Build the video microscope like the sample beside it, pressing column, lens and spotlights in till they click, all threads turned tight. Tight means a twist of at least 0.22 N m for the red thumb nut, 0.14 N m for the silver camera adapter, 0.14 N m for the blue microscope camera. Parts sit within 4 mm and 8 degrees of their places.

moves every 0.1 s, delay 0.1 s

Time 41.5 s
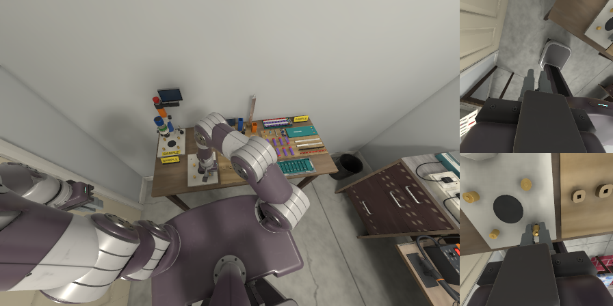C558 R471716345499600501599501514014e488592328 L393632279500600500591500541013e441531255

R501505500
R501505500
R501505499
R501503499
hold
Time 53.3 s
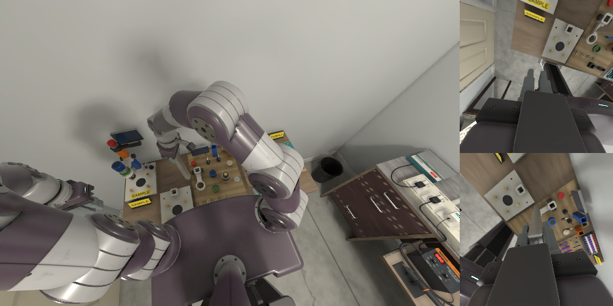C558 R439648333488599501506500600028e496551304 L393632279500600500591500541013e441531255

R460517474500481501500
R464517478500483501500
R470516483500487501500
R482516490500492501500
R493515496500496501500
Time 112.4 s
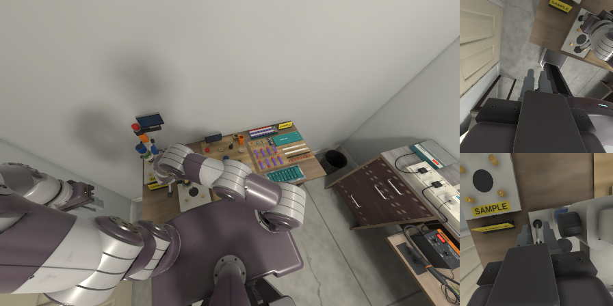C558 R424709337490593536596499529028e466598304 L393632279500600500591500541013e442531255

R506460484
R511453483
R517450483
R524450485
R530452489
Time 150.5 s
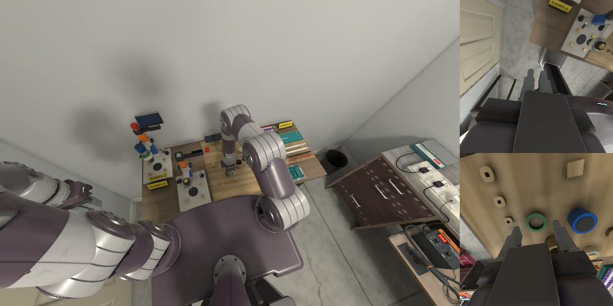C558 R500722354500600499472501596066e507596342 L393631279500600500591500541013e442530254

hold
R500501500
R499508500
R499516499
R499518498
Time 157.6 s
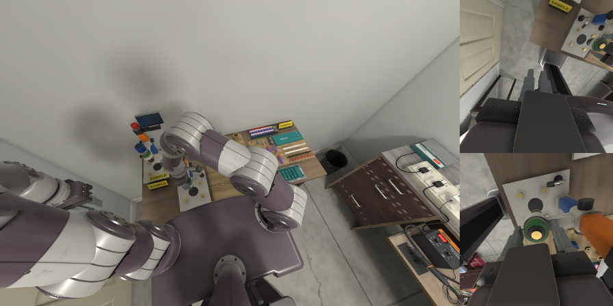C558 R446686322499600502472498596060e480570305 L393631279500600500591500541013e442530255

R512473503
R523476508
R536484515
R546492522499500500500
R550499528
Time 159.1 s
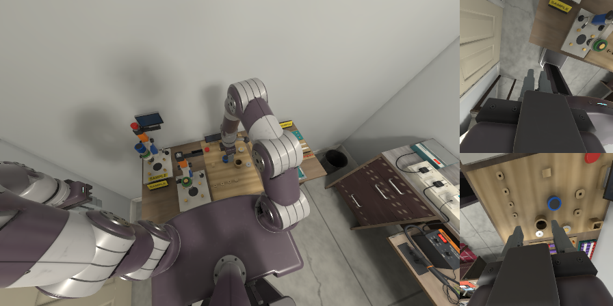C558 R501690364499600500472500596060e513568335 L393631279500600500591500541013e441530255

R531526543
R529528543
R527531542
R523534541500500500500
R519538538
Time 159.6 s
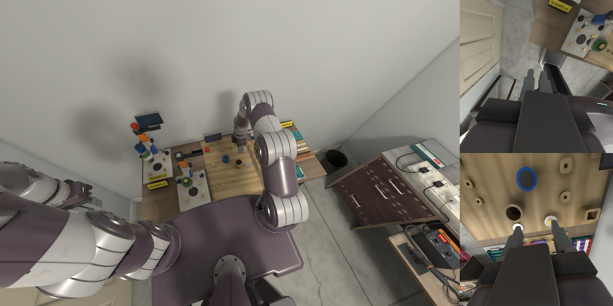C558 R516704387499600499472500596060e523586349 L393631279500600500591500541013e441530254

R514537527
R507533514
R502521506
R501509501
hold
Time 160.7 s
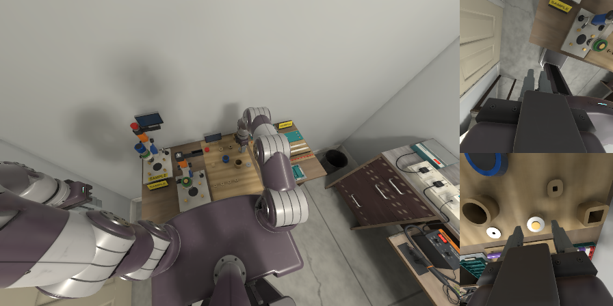C558 R520720397499600500472500596060e528608354 L393631279500600500591500541013e441530254

hold
hold
R501510499
R501520499501500499500
R500523498
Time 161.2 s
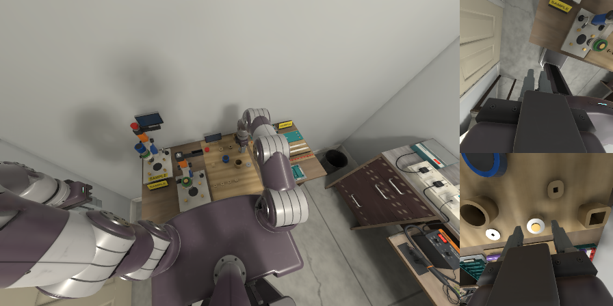C558 R520723397499600500472500596060e527609354 L393631279500600500591500541013e441530254

R500519499
R500511499
hold
hold
R500500499500500500460
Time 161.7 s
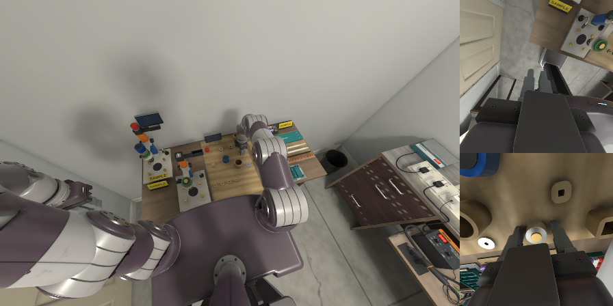C558 R520730396500600500472500596060e527617354 L393631279500600500591500541013e441530254

R501500500500500500460
R501499499500500500460
R501499499500500500490
R500499499500500500490
R500499499500500500490
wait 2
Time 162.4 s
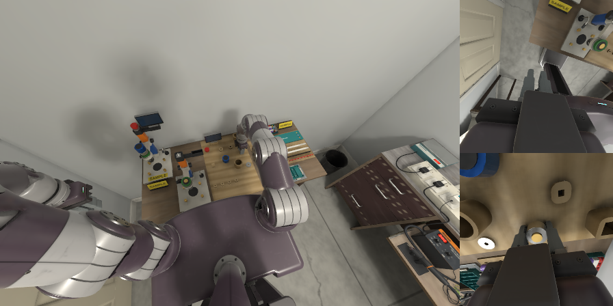C558 R520730396500600500472500596039e527617354 L393631279500600500591500541013e441530254

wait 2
R500486499
R499471496500499500500
R496459488500498500500
R492454478500497500500
R487454471500497500500
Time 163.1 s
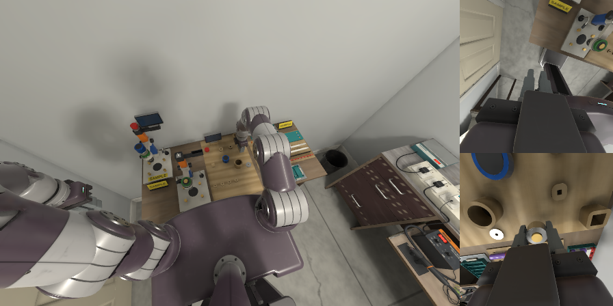C558 R519718393500600501470499595039e526606353 L393631279500600500591500541013e441530254

R484458465499497500500
R480463462499497500500
R477466461499496500500
R475469460499496500500
R473471459499497500500
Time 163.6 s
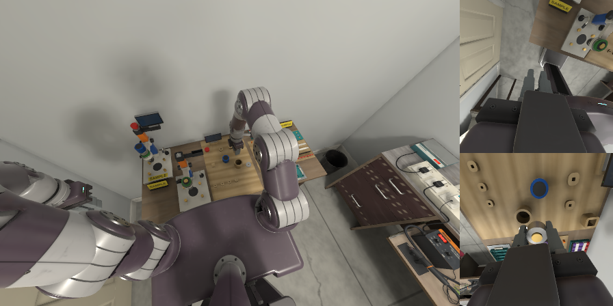C558 R509698375500600502464498593039e520580345 L393631279500600500591500541013e441530254

R471473459499497500500
R470475460499497501500
R468477460499497501500
R466478461499497500500
R464480462499497500500
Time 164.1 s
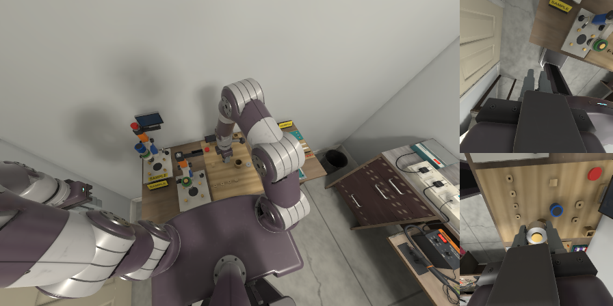C558 R493685355500600502460498591039e509565330 L393631279500600500591500541013e441530255

R462481463499497501500
R461482465500496501500
R459484466500496501500
R457486467499497500500
R456488469499497500500
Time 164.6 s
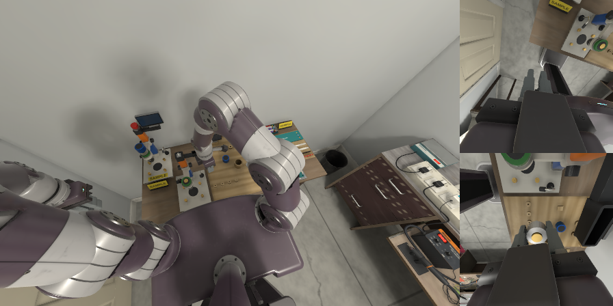C558 R472676337500600502454498589039e499558315 L393631279500600500591500541013e441530255

R454491471500497501500
R454494473500497501500
R460499478500497501500
R467505484
R481512491500499501500
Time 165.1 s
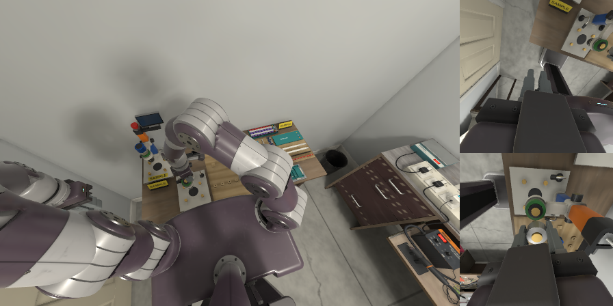C558 R450673323500600502449498586039e488559304 L393631279500600500591500541013e442530255

R492515497500499501500
R499511500
hold
hold
hold
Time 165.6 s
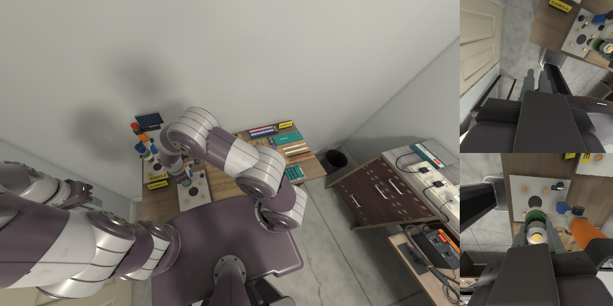C558 R446679322499600502449498586039e484565303 L393631279500600500591500541013e442530255

hold
R501499499
hold
R502499499
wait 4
R500500499499500501500
R500502499
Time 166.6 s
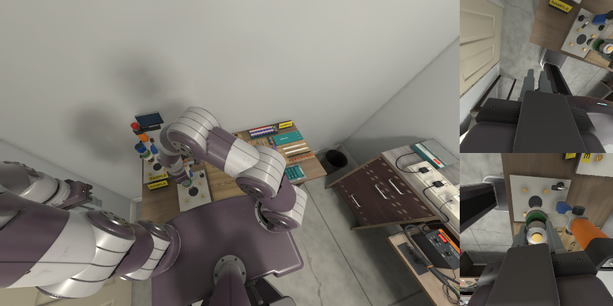C558 R446679322499600502449498586039e484564303 L393631279500600500591500541013e442530255

R500504499
R501504499
R501505499
R501505500
R502505500
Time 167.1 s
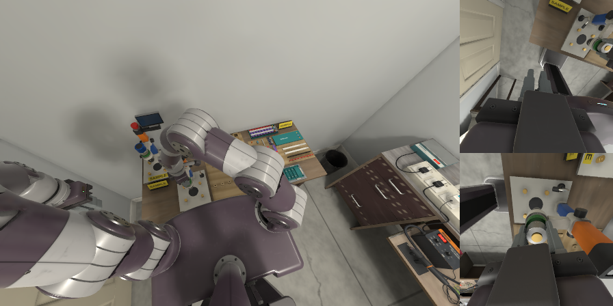C558 R446681321499600501449498586039e483566304 L393631279500600500591500541013e442530255

hold
R501499500
hold
hold
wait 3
R501499499500505501500
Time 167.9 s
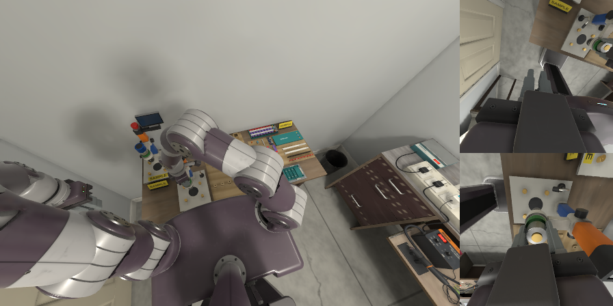C558 R446682322499600502449498586039e482567304 L393631279500600500591500541013e442530255

R501499499500523501500
R501500499499542501500
R501500499499551501500
R502500499499552501500
R502500499499553501500
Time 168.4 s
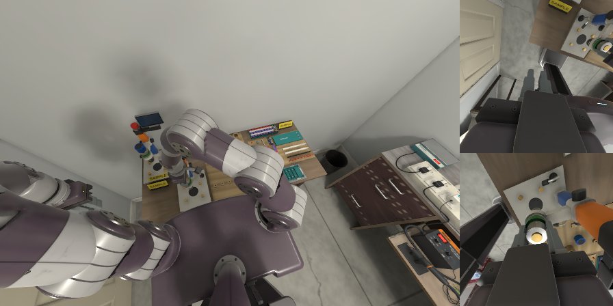C558 R445682322498600502497498600039e483567304 L393631279500600500591500541013e442530255

R502501498499553501500
R502500498499553501500
R501500497498553501500
R501500497498553501500
R501500497498552501500
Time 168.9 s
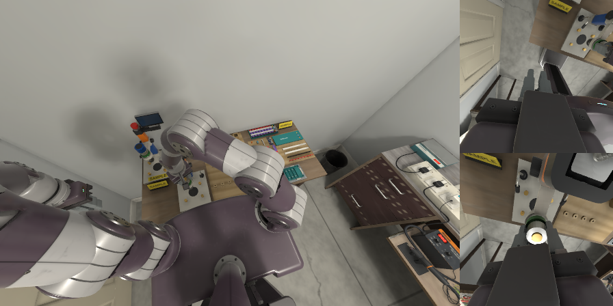C558 R445682322498600502580500560039e483567304 L393631279500600500591500541013e442530254

R501501496499552501500
R501500496499553501500
R501500496498553501500
R500500496498553502500
R500501496499553502500
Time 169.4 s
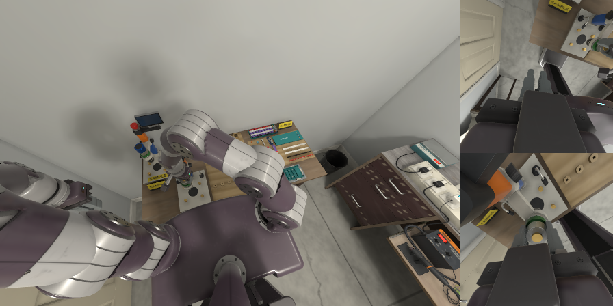C558 R445682322499600502595502469039e482567303 L393631279500600500591500541013e441530254

R500501497499553501500
R500500497499552501500
R500500497499552502500
R500500498499553502500
R500500498499548501500
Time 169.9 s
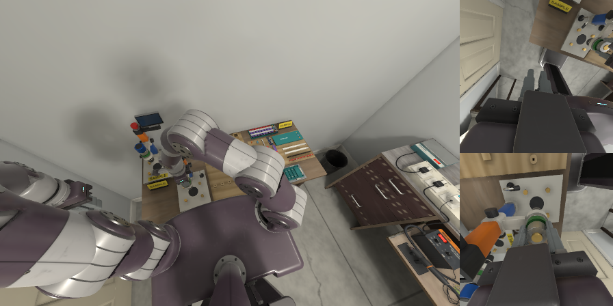C558 R446682322499600502529502404039e482567304 L393631279500600500591500541013e441530255

R499500498499529501500
R500500499499511501500
hold
hold
R501499500500500500500
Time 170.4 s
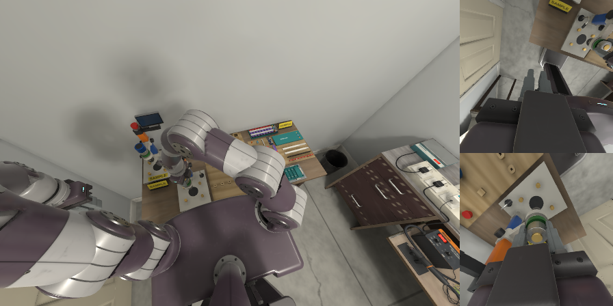C558 R446682322498600502483502401039e483567304 L393631279500600500591500541013e441530255

hold
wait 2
R501499500500500500510
R501499500500500500508
hold
R501500499
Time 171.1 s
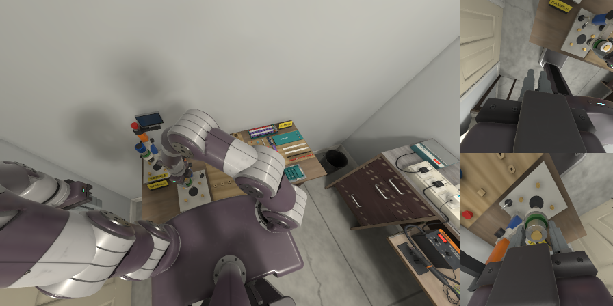C558 R446682322499600502483502401047e483567304 L393631279500600500591500541013e442530255

R501500499500497500500
R501500499500479500500
R501500499500459500500
R501500499500448500500
R501500499500446500500
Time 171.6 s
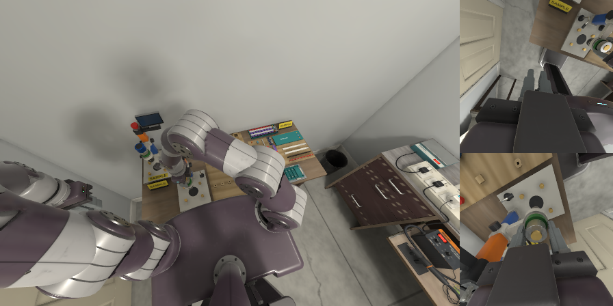C558 R446682322498600502513502401047e483567304 L393631279500600500591500541013e442530255

R501500500500446499500
R501499500501446499500
R501499500501446500500
R501499499500446500500
R501499499500446499500
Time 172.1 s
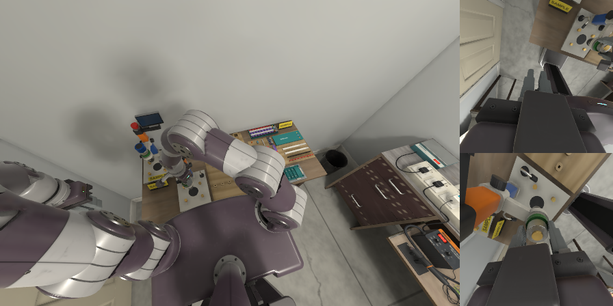C558 R446682322498600502590503456047e483567304 L393631279500600500591500541013e442530255

R501499500501445499500
R501500500501445500500
R501499499500446500500
R502499499500446499500
R501499500501446499500
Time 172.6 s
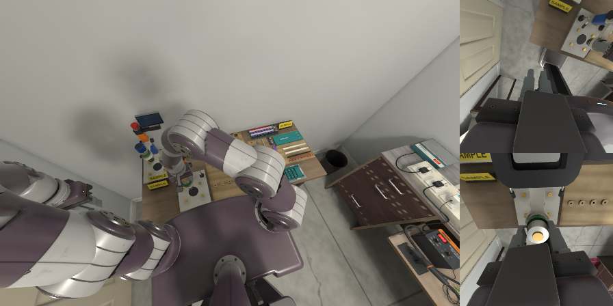C558 R446682322498600501586501551047e483567304 L393631279500600500591500541013e442530255

R501500500501446500500
R501499499501446500500
R502499499501446499500
R501499500501446499500
R501499500500446499500
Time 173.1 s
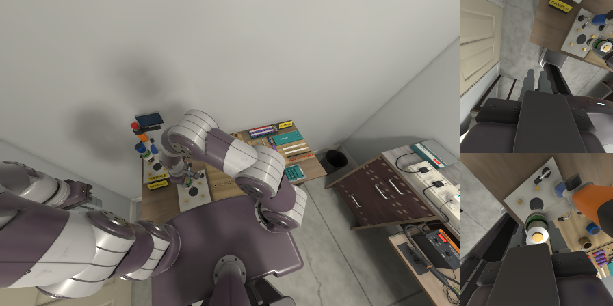C558 R446682321498600502505499600047e483567304 L393631279500600500591500541013e442530255

R501499500500445499500
R501500500501445500500
R501500499501446500500
R502499499501446500500
R502499500501446500500
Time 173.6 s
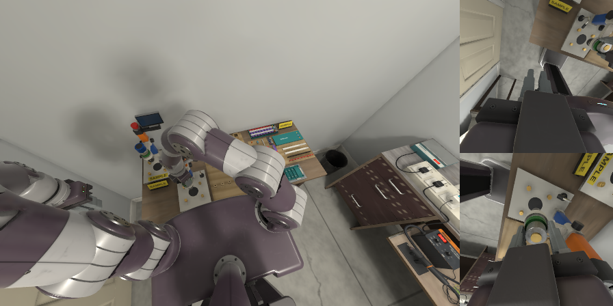C558 R446682322498600501419498558047e483567304 L393631279500600500591500541013e442530255

R501499500501446499500
R501499499500448499500
R501499499500466500500
R501499500500486500500
hold
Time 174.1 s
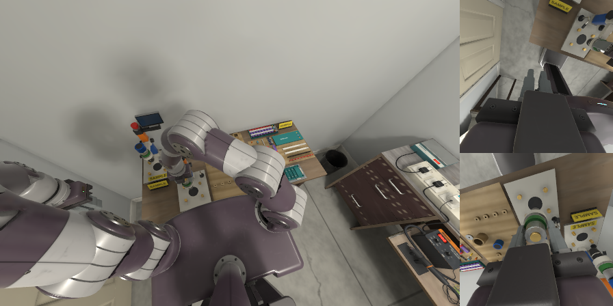C558 R446682321498600501403499475047e483567304 L393631279500600500591500541013e442530255

R501500500500500500460
R502500500500501501460
R501499499500501501460
hold
R500499499500502500500
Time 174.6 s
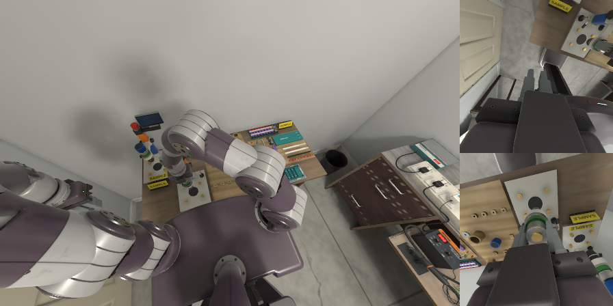C558 R446682322498600501404498473039e483567304 L393631279500600500591500541013e442530255

R501499499500520500500
R501499499500540501500
R501499499500551501500
R501499500499554501500
R501499499499554501500
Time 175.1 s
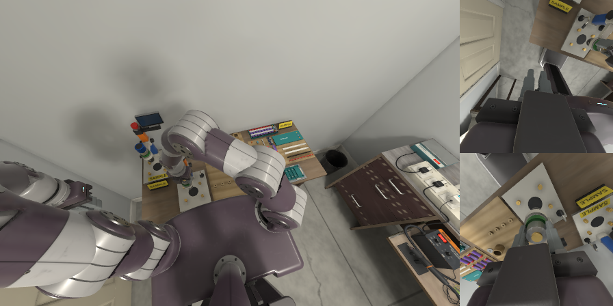C558 R446682321498600502402498520038e483567304 L393631279500600500591500541013e442530255

R501499499499554500500
R502499499499554500500
R502499499499555501500
R502499499499555501500
R502499499499554501500
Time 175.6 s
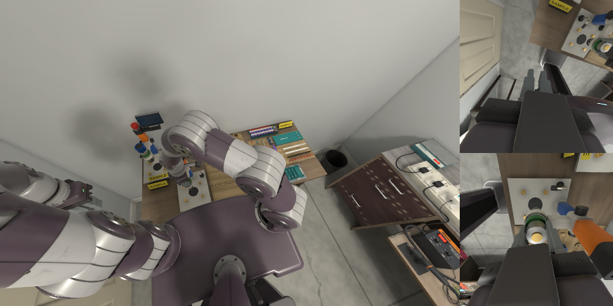C558 R446682322498600502463497593038e483567304 L393631279500600500591500541013e442530255

R502499499499554501500
R502499499498554501500
R501499498498554501500
R501499498499554501500
R501499498499554501500
